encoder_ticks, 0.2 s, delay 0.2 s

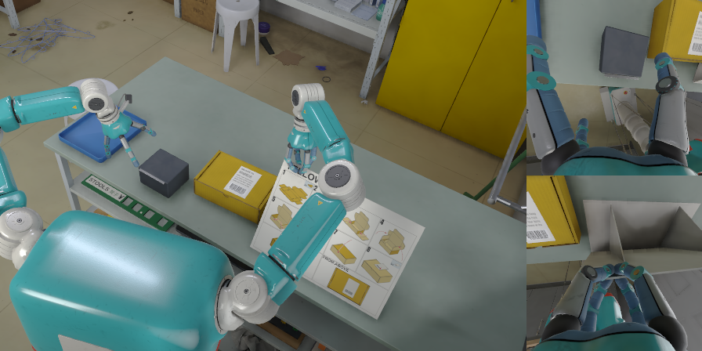R joints 113 54 -97 66 -59 108 4, 506 -290 1058, -27 -10 -96, -83 -48 29, 5, tips 0 -8 124, 8 0 124, 0 11 121, -12 0 122. L joints 91 71 -70 106 -77 74 3, 494 218 998, 21 -28 -94, 56 -75 35, 126, tips 0 73 123, 96 0 109, 0 -73 123, -96 0 108. Torso joints 366. Base. Camera -482 -346 2072, 67 11 -73, 25 -96 9
3333,2664,948,2804,1376,3282,2091,5,0,-8,124,8,0,124,0,11,121,-12,0,122,3081,2856,1256,3259,1169,2886,2081,126,0,73,123,96,0,109,0,-73,123,-96,0,108,366,0,0,2048

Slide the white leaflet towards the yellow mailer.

3334,2667,947,2810,1374,3278,2095,39,0,-28,122,28,0,123,0,31,122,-32,0,122,3081,2856,1256,3259,1169,2886,2081,126,0,74,123,95,0,108,0,-73,123,-96,0,108,366,0,0,2048
